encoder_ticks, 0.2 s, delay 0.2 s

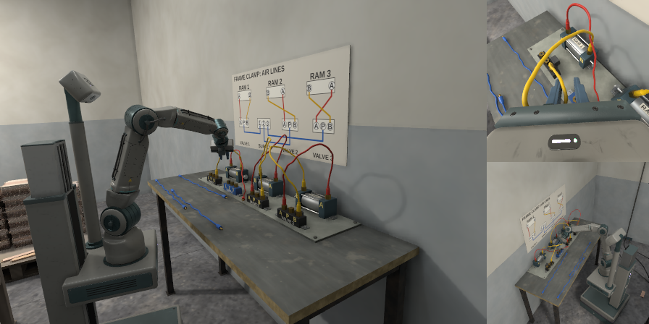R joints 26 14 50 98 32 47 -67, 541 274 183, 23 67 -70, 94 -33 -1, 23. Torso joints 288. Base. Camera 227 -1091 429, 29 94 -20, 95 -30 -4
2349,2204,2622,3158,2415,2583,1290,23,288,0,0,2048

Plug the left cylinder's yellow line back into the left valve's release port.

2427,2141,2619,3139,2468,2690,1252,23,288,0,0,2048
